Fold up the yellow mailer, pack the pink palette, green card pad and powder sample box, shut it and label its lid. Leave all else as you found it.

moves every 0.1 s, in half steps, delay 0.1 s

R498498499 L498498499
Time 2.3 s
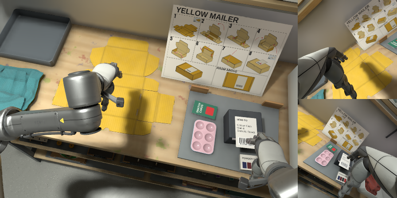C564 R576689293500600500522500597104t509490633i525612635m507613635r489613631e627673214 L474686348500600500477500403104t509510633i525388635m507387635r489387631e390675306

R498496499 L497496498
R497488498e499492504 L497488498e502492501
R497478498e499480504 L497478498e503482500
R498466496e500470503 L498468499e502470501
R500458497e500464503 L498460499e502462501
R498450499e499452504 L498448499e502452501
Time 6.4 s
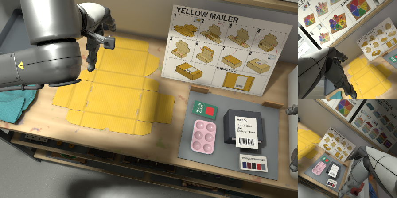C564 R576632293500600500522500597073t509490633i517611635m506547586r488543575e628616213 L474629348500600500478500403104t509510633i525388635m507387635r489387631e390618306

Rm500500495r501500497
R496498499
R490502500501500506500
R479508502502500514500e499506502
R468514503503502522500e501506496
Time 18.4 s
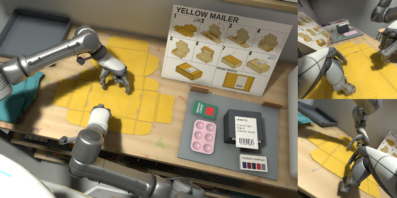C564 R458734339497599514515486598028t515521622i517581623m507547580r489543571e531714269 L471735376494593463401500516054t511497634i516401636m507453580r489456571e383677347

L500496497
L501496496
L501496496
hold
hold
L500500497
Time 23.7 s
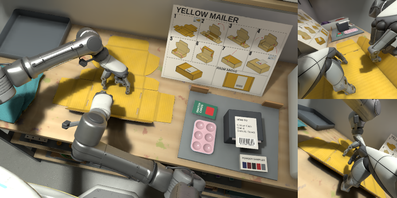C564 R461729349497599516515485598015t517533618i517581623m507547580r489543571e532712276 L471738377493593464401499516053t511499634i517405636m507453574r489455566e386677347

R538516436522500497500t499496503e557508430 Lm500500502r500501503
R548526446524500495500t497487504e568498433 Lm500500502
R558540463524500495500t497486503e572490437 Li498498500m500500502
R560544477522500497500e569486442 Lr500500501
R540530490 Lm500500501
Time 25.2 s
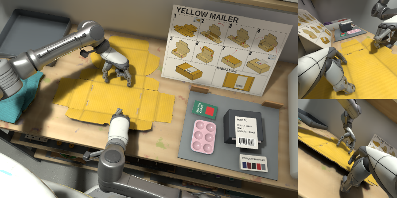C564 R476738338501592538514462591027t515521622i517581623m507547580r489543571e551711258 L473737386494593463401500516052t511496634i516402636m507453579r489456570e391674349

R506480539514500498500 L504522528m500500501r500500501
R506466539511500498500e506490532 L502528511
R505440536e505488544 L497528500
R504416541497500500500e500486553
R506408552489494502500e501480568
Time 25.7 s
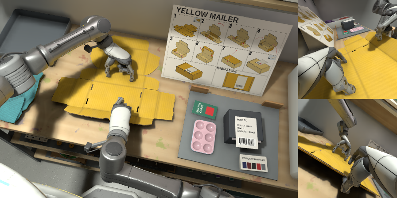C564 R477727347502589546514454588029t515520622i517581623m507547580r489543571e551709264 L474738391493593463401498516055t511498633i516401635m507453580r489456571e402670351

R506410562482488501500e506468582 Li500500501
R507422568479482502500e514458588 Lt500498501
R506434572479478502500t500503500e521446588
R505446574480474500500e528438583 Li499500500
R505454574480472500500t501504500
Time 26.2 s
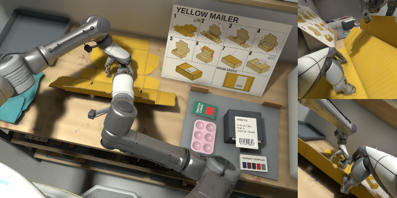C564 R479707363496595531501469595029t514519622i517581623m507547580r489543571e554700284 L474738392493593464401498515055t511498634i517401636m507453580r489456571e402670351

R503464572481470498500
R503472572483468500500 Lt501497501
R503480572484466498500
R505486576485466496500t501503499
R508494583485470496500 Li498499499
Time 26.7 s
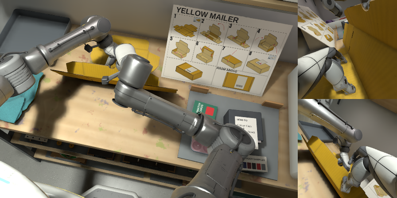C564 R479699383492599511470487594028t515521622i517581623m507547580r489543571e561678305 L474738392493593464401498515055t511498634i517401636m507453580r489456571e402670351

R508500586487474498500 Lt500496500
R507504560493484500500
R506506519500496500500e501486508
R500506460509512502500
R497504418516524505500t500501501
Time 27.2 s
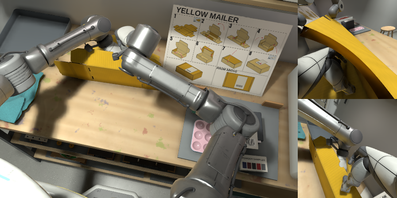C564 R480699393492600505459492591026t515522621i516581623m507547580r489543571e560669313 L474738392492593464401498516055t511498633i516400635m507453580r489456571e402670351

R495508396520530507500t500499501 Lt501496501i499500501
R496514395521532506500t500498500 Li499501501
R496528399524530505500t500498500i501495499 Lt501495501
R498540406525528504500e483586402
R500554410523528502500e478582396
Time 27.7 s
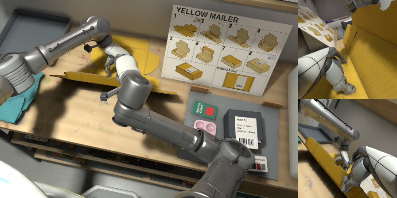C564 R480703366491595529487470594027t515521622i517581623m507547580r489543571e560693288 L474738392493593464401498516055t511498634i516401636m507453580r489456571e402670351

R501564416523528502500e474574388
R500578423523526500500e470566383
R501586428520526500500e470556387
R500584443514520498500e474540408 Lt501495501
R498580456508516499500e480526430
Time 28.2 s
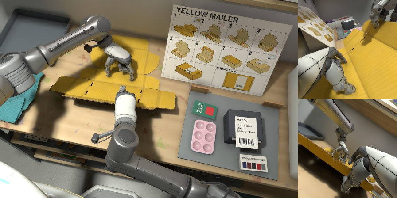C564 R481721348499588547508453588027t515521622i517581623m507547580r489543571e554708261 L474738392493593464401498516055t511498634i516401636m507453580r489456571e402670352

R498576469506512499500e484516448
R499570474506510499500e487514458
R501544486r500501500e492508474 Li500501499
R499518494e497502490 Lt501494501
hold
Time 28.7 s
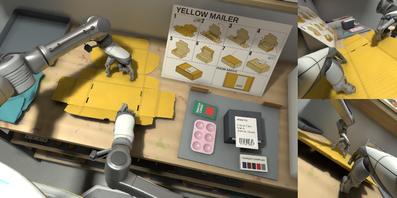C564 R481734343503586550513450585027t515520622i517581623m507547580r489544571e551711252 L474738392492593464401498516055t511498634i516400635m507453580r489456571e403670352

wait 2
Li499501501
R500502503
R501502506
hold
Lt501493500i499502500
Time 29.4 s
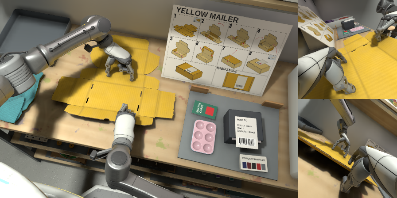C564 R481735343503586550513450585027t515520622i517581623m507547580r489544571e551711252 L474738392492593464401498516055t511498634i516400635m507453580r489456571e402670352

hold
hold
L493506492t501493501
L493484490
L490464483i500503501
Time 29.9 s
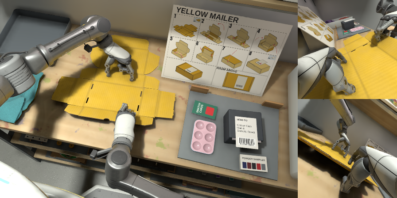C564 R481735344503587550513450586027t515520622i517581623m507547580r489544571e551711252 L473738392492593464401498516052t511495634i515401635m507453580r489456571e400671351

L486448475502500497500t500501500i501500500
L478452463508500496500t499505500i501499500e427500498
L473464452512500497500
L467482440514500498500t499504499i500499500
L466496432518502499500
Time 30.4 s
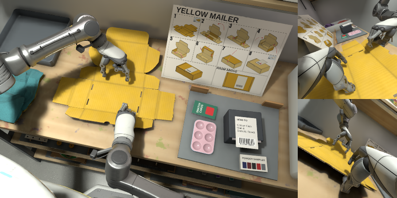C564 R481735343503586550513450586027t515520622i517581623m507547580r489544571e551711252 L469728384494595471401499516052t511496634i516401636m507453580r489456571e379672349

L466508432518502499500
L471516438516500499500
L481532456508500499500
L492542474
R502500501 L498542489
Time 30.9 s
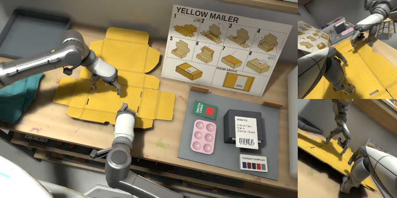C564 R481735344503586550513450586027t515520622i517581623m507547580r489544571e551711252 L462731371495598483401498516054t511498633i516401636m507453580r489456571e366677342

R500498503 L501536496
R500498503 L500530497
R500496503 L498528496
L498524496
hold
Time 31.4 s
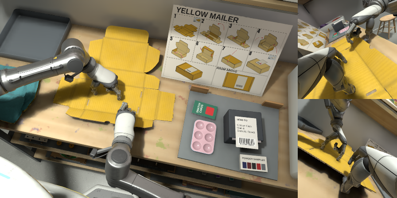C564 R481734344503586550513450586028t515520622i517581623m507547580r489544571e551711252 L462739370497599483401500516054t511498633i517401635m507453580r489456571e367681339

Lt500499501
Rt500502500
Li499498500
Lt500498500
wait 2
R501498498
Li499497500
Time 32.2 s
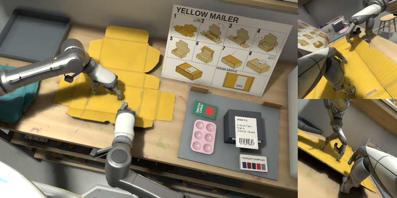C564 R481734344503586550513450585028t515520622i517581623m507547580r489544571e551711253 L463739370497599484401500516054t511498634i517402635m507453580r489456571e367681339

Rt501502499 Lt501497501
hold
R508492513493500502500
R516478535482500504500
R522470554472498504500e509486564
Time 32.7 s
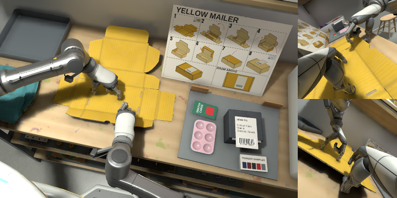C564 R481734345502587549514451586027t515520622i517581623m507547580r489544571e552711253 L462739370497599484401499516054t511498634i517402636m507453580r489456571e367681339

R518474563469498504500t501503500e504482581
R514486565469498504500e499480582 Li499497500
R511498566469500504500t501506500e494480575 L496524495
R512510561476500502500t501507500 Li500498500
R510518553486500502500
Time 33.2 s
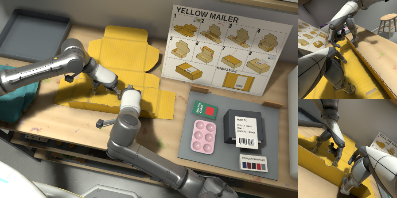C564 R485730360498597522514478597031t514517622i517581623m507547580r489544571e551706274 L462739370497599484401499516054t511496634i515400636m507453580r489456571e367681339

R508518536494500501500t502509499 Lt500499500
Li501498500
R501496496500500500500
R500480477t502510499
R501462468496500505500
